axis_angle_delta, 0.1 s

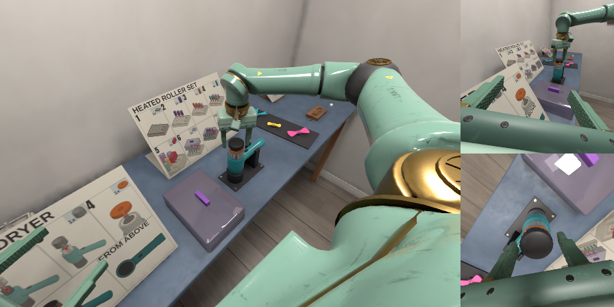R 460 -372 192, 0 0 -100, 50 87 0, 67. L 349 83 291, 51 -85 -13, -85 -48 -23, 110. Base. Camera 99 -52 626, 54 -45 -71, -64 -77 0

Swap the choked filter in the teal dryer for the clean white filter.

right position: 0.0 0.0 0.0; rotation: -0.01 -0.01 1.00 17.4
left position: 0.0 0.0 0.0
base: 0.0 0.0 0.0
